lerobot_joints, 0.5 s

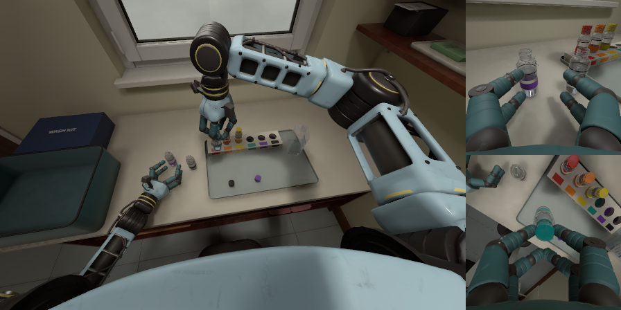R joints 90 19 -77 95 91 -102 128, 436 -15 257, 0 1 -100, 62 -79 -1, 18, tips 19 -15 130, 19 19 131, -19 5 127, -19 -5 127. L joints -27 33 -12 112 -13 5 125, 460 193 52, 90 -41 -17, -42 -91 -1, 52, tips 19 34 131, 19 -34 131, -19 -34 131, -19 34 131. Torso joints 696. Base. Head -8 56. Camera 122 -9 604, 55 -8 -83, -14 -99 0
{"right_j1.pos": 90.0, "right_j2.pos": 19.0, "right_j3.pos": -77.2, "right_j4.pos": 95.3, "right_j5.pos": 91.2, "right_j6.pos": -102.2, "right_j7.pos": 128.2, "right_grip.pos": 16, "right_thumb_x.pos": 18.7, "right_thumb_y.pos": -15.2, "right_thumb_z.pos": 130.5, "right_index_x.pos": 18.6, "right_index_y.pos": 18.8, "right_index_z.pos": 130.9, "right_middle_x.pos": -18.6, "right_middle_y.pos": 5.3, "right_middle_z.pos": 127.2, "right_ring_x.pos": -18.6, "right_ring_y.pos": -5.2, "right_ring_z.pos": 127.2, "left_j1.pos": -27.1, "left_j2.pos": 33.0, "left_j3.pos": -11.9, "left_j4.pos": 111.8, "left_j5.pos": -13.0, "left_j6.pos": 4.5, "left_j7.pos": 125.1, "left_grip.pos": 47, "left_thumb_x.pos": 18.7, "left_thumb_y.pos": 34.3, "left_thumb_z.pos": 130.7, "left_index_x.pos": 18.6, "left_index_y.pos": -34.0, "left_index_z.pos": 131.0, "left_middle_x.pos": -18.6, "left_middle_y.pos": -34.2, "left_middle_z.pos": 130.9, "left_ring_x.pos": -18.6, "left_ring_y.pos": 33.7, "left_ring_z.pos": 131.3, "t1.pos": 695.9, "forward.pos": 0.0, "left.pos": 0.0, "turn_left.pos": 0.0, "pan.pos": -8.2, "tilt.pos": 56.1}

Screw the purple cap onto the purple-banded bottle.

{"right_j1.pos": 89.6, "right_j2.pos": 29.2, "right_j3.pos": -76.7, "right_j4.pos": 83.1, "right_j5.pos": 87.7, "right_j6.pos": -102.6, "right_j7.pos": 97.1, "right_grip.pos": 3, "right_thumb_x.pos": 18.6, "right_thumb_y.pos": 4.5, "right_thumb_z.pos": 121.6, "right_index_x.pos": 17.6, "right_index_y.pos": -10.3, "right_index_z.pos": 115.9, "right_middle_x.pos": -18.6, "right_middle_y.pos": -11.8, "right_middle_z.pos": 117.1, "right_ring_x.pos": -18.6, "right_ring_y.pos": 11.8, "right_ring_z.pos": 117.2, "left_j1.pos": -27.1, "left_j2.pos": 26.1, "left_j3.pos": -8.8, "left_j4.pos": 110.1, "left_j5.pos": -14.3, "left_j6.pos": 2.7, "left_j7.pos": 122.5, "left_grip.pos": 47, "left_thumb_x.pos": 18.7, "left_thumb_y.pos": 34.8, "left_thumb_z.pos": 130.7, "left_index_x.pos": 18.6, "left_index_y.pos": -34.7, "left_index_z.pos": 131.1, "left_middle_x.pos": -18.6, "left_middle_y.pos": -34.9, "left_middle_z.pos": 130.9, "left_ring_x.pos": -18.6, "left_ring_y.pos": 33.7, "left_ring_z.pos": 131.3, "t1.pos": 695.6, "forward.pos": -0.2, "left.pos": -0.1, "turn_left.pos": 0.0, "pan.pos": -8.3, "tilt.pos": 56.1}
